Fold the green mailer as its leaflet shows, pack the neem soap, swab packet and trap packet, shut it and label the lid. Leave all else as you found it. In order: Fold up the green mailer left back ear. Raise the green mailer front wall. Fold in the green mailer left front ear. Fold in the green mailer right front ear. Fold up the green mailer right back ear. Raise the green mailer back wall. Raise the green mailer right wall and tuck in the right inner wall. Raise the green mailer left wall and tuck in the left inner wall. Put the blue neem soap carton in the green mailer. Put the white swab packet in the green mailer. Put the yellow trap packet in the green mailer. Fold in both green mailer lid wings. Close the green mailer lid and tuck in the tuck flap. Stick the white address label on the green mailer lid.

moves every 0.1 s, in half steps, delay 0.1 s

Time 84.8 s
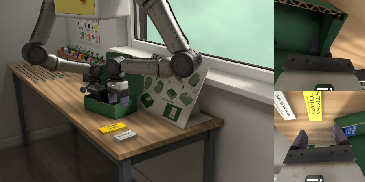C518 R480633601500600500437500578076e551571559 L445655677500600500427500569009e381576638

R526542397500502500500e518458431 L506500489
R522550414e510468449
R519546433e506478465
R513536450
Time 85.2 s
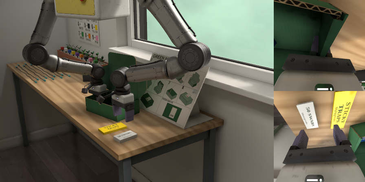C518 R485642580500600500438500579076e554564547 L447655674500600500428500569019e381576638

R507520474
hold
hold
hold
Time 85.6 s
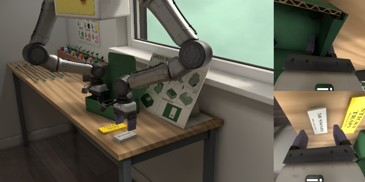C518 R487645575500600500438500579076e554563546 L447655674500600500428500569026e381576638

hold
R498516501500502500500
R498534501499504498500
R497546499
R497546499498500501468
